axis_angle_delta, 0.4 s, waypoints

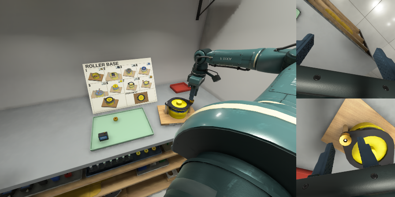R 267 -627 140, 0 0 -100, -7 100 0, 42. L 443 98 324, 0 0 -100, 0 100 0, 110. Base. Head -48 35. Camera 88 -65 495, 55 -61 -57, -74 -67 0

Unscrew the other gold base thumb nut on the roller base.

right position: 0.0 0.0 -3.0; rotation: 0.00 0.00 -1.00 7.8
left position: 0.0 0.0 0.0
base: 0.0 0.0 0.0
